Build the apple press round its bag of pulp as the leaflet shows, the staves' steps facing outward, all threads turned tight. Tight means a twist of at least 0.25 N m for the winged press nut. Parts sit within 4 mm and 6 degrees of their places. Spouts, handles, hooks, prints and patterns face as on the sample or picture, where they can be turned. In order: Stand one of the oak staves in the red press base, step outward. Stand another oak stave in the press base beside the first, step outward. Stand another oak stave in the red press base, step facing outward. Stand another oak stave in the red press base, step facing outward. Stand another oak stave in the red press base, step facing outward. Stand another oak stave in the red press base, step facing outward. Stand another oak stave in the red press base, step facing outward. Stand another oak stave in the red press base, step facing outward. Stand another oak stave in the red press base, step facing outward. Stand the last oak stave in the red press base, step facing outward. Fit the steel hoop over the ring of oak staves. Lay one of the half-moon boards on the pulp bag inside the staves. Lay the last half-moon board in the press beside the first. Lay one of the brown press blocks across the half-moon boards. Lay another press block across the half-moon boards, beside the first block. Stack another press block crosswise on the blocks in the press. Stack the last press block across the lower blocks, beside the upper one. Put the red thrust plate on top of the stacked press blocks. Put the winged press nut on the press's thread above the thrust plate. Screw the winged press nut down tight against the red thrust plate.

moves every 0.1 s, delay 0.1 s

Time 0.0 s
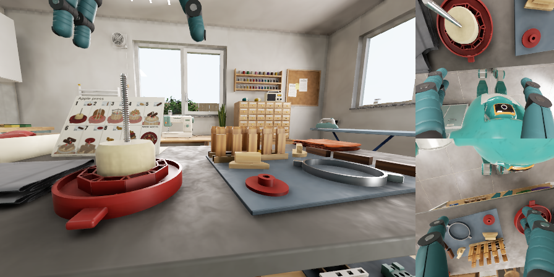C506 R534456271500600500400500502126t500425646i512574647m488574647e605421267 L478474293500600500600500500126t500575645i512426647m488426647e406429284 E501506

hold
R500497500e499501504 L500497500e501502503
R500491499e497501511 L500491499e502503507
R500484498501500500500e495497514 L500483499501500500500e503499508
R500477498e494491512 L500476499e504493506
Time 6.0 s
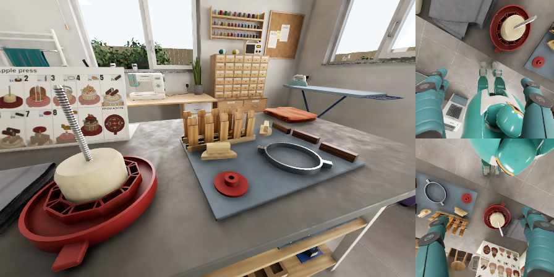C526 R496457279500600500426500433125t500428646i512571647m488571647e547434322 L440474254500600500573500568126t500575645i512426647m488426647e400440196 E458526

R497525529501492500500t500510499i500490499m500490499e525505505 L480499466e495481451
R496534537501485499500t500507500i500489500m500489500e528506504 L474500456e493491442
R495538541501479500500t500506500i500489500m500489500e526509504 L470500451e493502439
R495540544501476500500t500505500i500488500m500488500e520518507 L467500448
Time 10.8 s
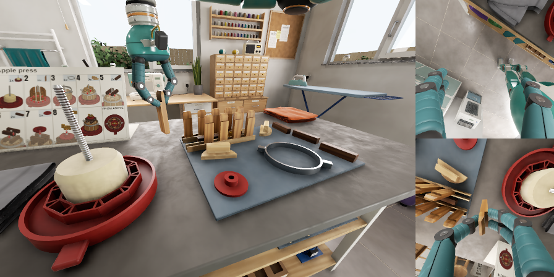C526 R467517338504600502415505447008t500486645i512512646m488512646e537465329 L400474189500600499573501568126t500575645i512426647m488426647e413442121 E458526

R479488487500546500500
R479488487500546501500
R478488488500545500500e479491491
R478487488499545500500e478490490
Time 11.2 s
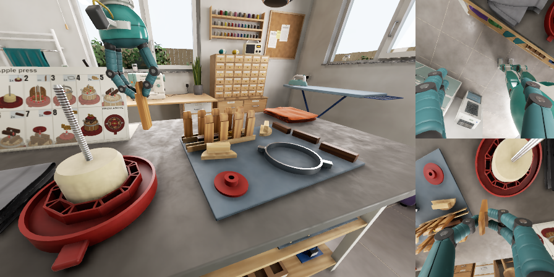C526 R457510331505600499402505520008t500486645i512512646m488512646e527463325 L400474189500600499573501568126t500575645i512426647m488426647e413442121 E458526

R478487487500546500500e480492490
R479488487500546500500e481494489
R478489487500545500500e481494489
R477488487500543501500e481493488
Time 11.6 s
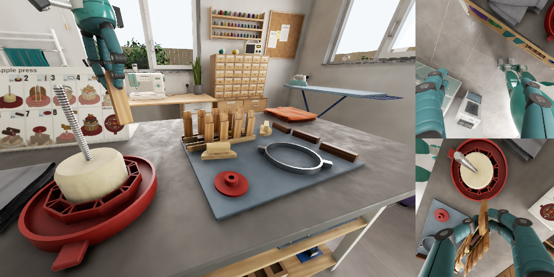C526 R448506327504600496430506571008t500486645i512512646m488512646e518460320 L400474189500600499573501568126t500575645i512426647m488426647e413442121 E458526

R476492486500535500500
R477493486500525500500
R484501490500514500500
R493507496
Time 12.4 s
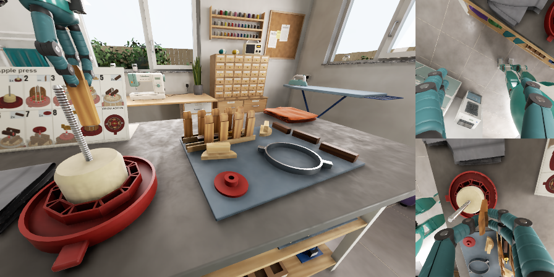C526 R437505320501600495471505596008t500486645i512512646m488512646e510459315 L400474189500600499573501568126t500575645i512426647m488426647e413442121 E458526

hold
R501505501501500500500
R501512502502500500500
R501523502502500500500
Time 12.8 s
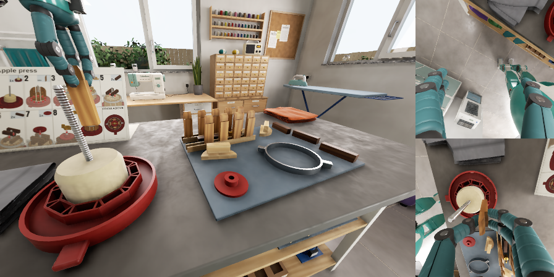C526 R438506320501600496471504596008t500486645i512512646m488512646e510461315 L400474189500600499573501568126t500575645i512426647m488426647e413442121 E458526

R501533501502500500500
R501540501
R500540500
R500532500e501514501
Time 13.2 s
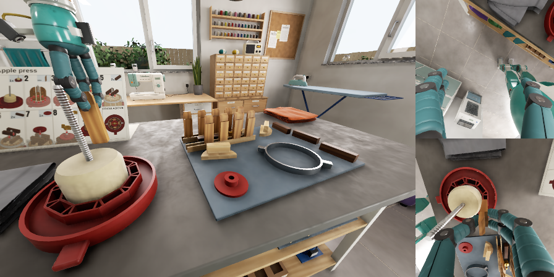C526 R438521321502600498471502596008t500486645i512512646m488512646e511469317 L400474189500600499573501568126t500575645i512426647m488426647e413442121 E458526

R500522500e501508500
R500515500e500506500
R500514500
R500514501
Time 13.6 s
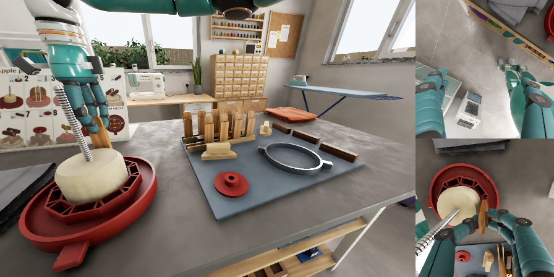C526 R438530321501600498471502596008t500486645i512512646m488512646e511473317 L400474189500600499573501568126t500575645i512426647m488426647e413442121 E458526

R500512501
R500511500
R500509500
R500506500
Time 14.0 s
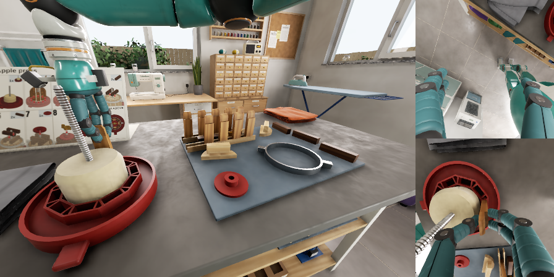C526 R438535321501600498471502596008t500486645i512512646m488512646e511475316 L400474189500600499573501568126t500575645i512426647m488426647e413442121 E458526

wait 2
Rt500514493i500488495m500488495
R500499500t500505498i500496499m500496499
Rt500499500i500501500m500501500
R500498500t500498500i500502500m500502500
R500494500t500497500i500503500m500503500
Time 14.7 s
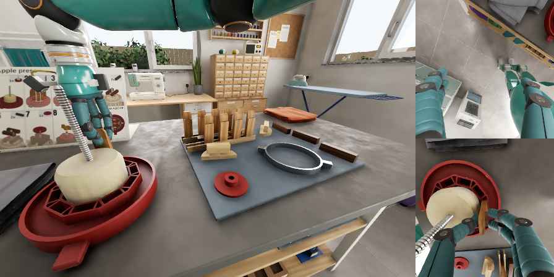C526 R438536321501600498471502596011t500485645i512513646m488513646e511475316 L400474189500600499573501568126t500575645i512426647m488426647e413442121 E458526

R500489500t500496500i500504500m500504500
R500480500t500492500i500508500m500508500
R502473501t500494500i500508500m500508500
R508474508
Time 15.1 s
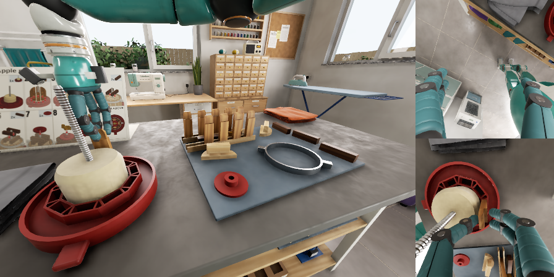C526 R438530321501600498471502596022t500479645i512518646m488518646e512471317 L400474189500600499573501568126t500575645i512426647m488426647e413442121 E458526

R517483517501500500500
R527490528501499500500
R535494537501498501500e534494519
R539497541502498501500e538494518
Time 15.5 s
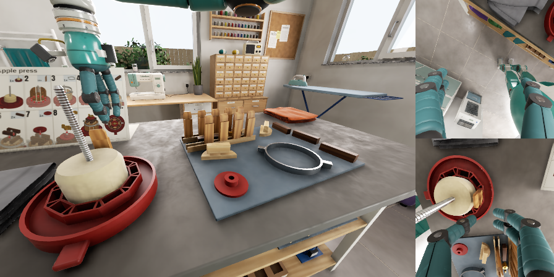C526 R447523330501600499470501595029t500477645i512523646m488523646e522468323 L400474189500600499573500568126t500575645i512426647m488426647e413442121 E458526

R540499541502498501500
R541499541502498501500
R541500541502498500500
R540500541502498500500
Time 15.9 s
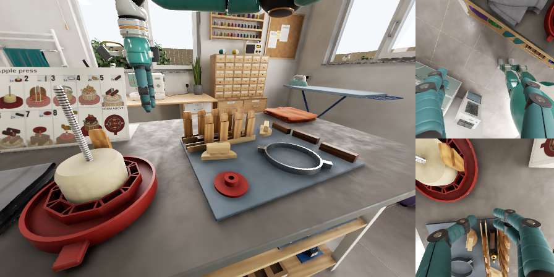C526 R464522348499600502467498594029t500477645i512523646m488523646e538468329 L400474189500600499573500568126t500575645i512426647m488426647e413442121 E458526

R539502541502498501500
R534505535502498501500e526499504
R527508528e519500503
R516510516e510502501
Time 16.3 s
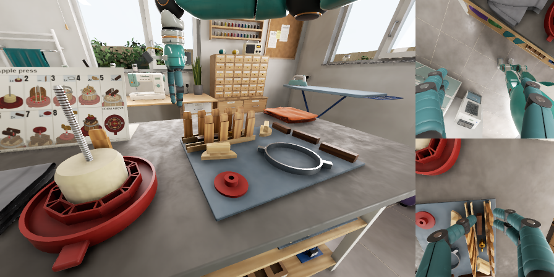C526 R480523364498600505464495593029t500477645i512523646m488523646e549468331 L400474189500600499573501568126t500575645i512426647m488426647e413442121 E458526

R506512506
R501505502
hold
hold
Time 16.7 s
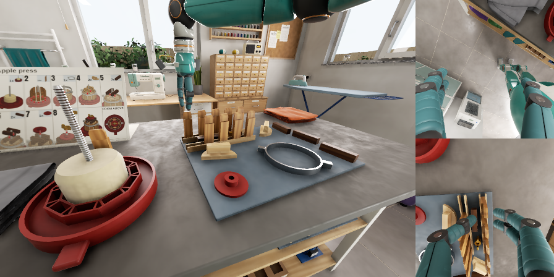C526 R483527367498600505464495593029t500477645i512523646m488523646e550469331 L400474189500600499573501568126t500575645i512426647m488426647e413442121 E458526

hold
hold
R500506501t500501500i500498500m500498500
R500513502t500504500i500496500m500496500
R500521501
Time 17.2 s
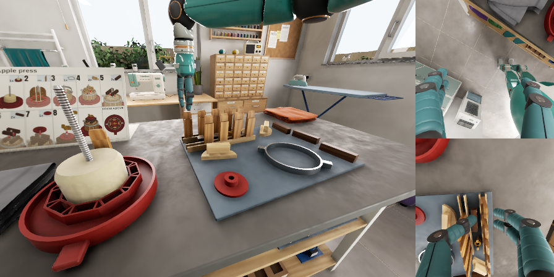C526 R483529367498600505464495593028t500477645i512522646m488522646e550470331 L400474189500600499573501568126t500575645i512426647m488426647e413442121 E458526

R500524500i500496500m500496500
R499521500t500504500i500496500m500496500
R500516500i500496500m500496500
R500508500t500504500i500496500m500496500
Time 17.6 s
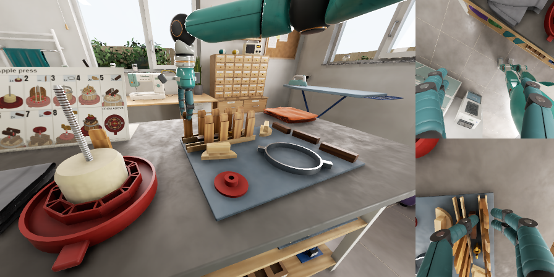C526 R482538367498600505464495593018t500482645i512517646m488517646e550475331 L400474189500600499573501568126t500575645i512426647m488426647e413442121 E458526

Rt500504500i500496500m500496500
R500500500i500496500m500496500
Rt500504500i500496500m500496500
Rt500499500i500499500m500499500
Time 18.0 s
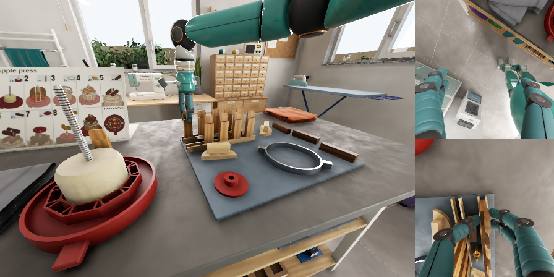C526 R482539367498600505464495593011t500485645i512513647m488513647e550475331 L400474189500600499573501568126t500575645i512426647m488426647e413442121 E458526

R500499500t500508497i500495498m500495498
R500495500t500515493i500489495m500489495
R500488500500499500500t500521490i500485493m500485493
R497478496500497500500
R493472491500493501500i500485494m500485494
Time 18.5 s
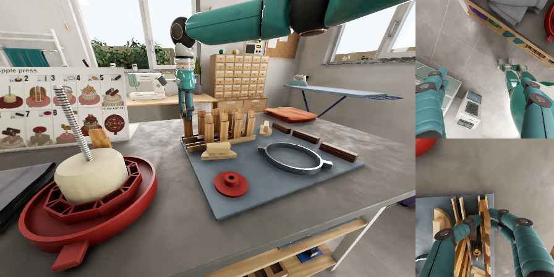C526 R482536367498600505463495593008t500487644i512512646m488512646e550473331 L400474189500600499573501568126t500575645i512426647m488426647e413442121 E458526

R488473483500481500500
R484477477500468500500
R481480474500460500500e493489499
R482481475500457500500e492489499
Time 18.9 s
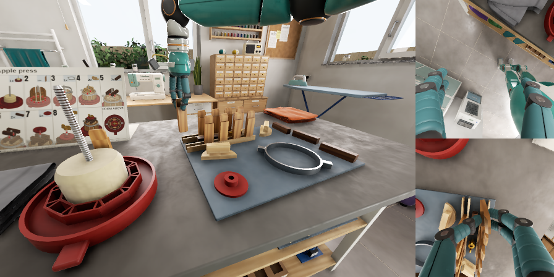C526 R477525359496600504434494575008t500487644i512512646m488512646e548468331 L400474189500600499573501568126t500575645i512426647m488426647e413442121 E458526

R482482475500456500500e490492499
R482484475500456500500e488494498
R482484475500456500500
R481483474500456500500
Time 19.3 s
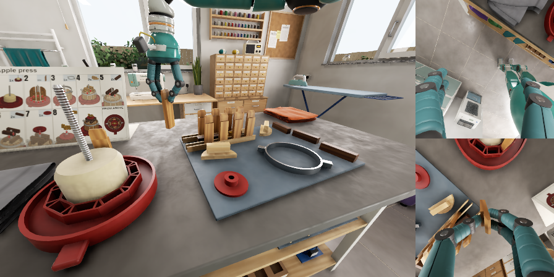C526 R469517348495600501402494519008t500487644i512512646m488512646e543465330 L400474189500600499573501568126t500575645i512426647m488426647e413442121 E458526

R481485474500457500500
R481484475501456500500
R482483475501456500500
R482483474500456500500
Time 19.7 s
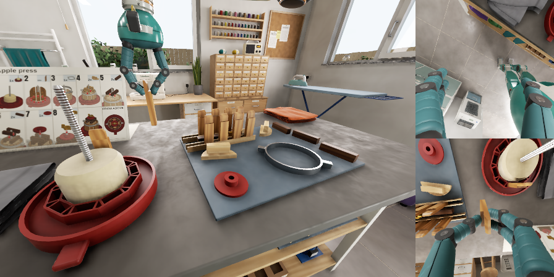C526 R461510337495600498411495455008t500487644i512512646m488512646e536463328 L400474189500600499573501568126t500575645i512426647m488426647e413442121 E458526

R481485474500457500500e478491492
R481486474500459500500e477490491
R481488474500467500500
R483493476500477500500
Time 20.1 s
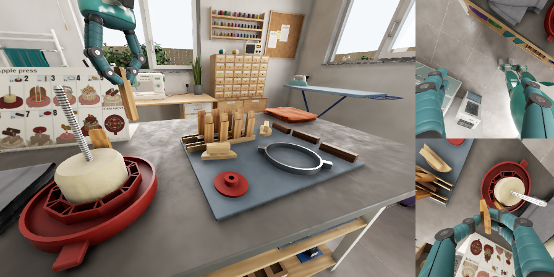C526 R453503326497600495453495412008t500487644i512512646m488512646e526460324 L400474189500600499573501568126t500575645i512426647m488426647e413442121 E458526

R489500485500488500500
R495506493500496500500
R499507498500499500500
hold
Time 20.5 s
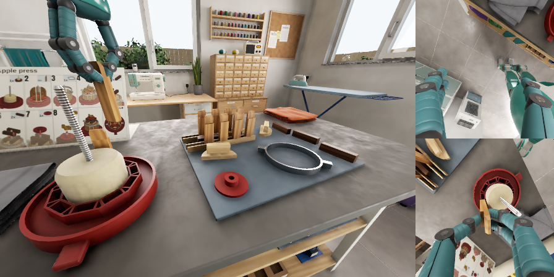C526 R449504320498600495467495406008t500487644i512512646m488512646e523461323 L400474189500600499573501568126t500575645i512426647m488426647e413442121 E458526

hold
R499505500
R498512501499500500500
R498524501
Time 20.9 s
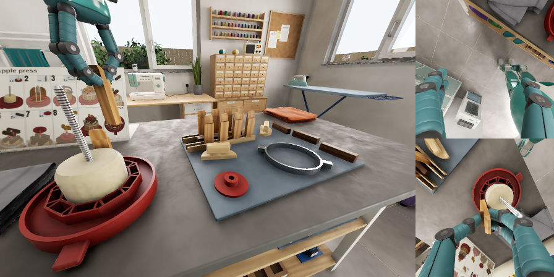C526 R449506320498600495468495406008t500487644i512512646m488512646e523462323 L400474189500600499573501568126t500575645i512426647m488426647e413442121 E458526

R499534501499500500500
R500540500
R500540499
R500532500
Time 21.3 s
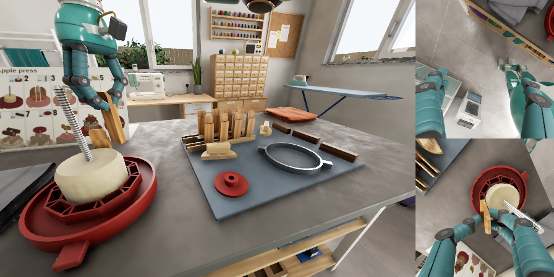C526 R448521320498600494468493406008t500487644i512512646m488512646e523471324 L400474189500600499573501568126t500575645i512426647m488426647e413442121 E458526

R500523500e501508501
R500516500
R500513500
R500513500
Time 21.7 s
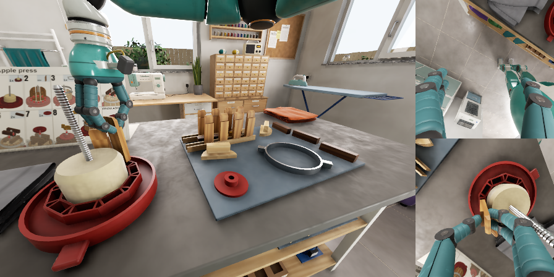C526 R448530320498600494468493406008t500487644i512512646m488512646e524474324 L400474189500600499573501568126t500575645i512426647m488426647e413442121 E458526

R500513500
R500511500
R500509500
R500505500
